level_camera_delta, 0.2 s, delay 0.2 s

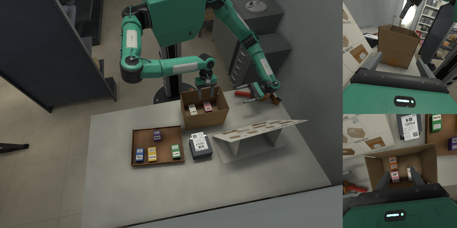R 145 809 598, 6 94 -33, -98 0 -18, 58. L 397 918 674, -97 8 -22, -23 -6 97, 100. Base. Camera 1066, -6 86 51, 100 7 0

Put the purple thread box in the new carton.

R403473467501501500509 L499500500 B500500500
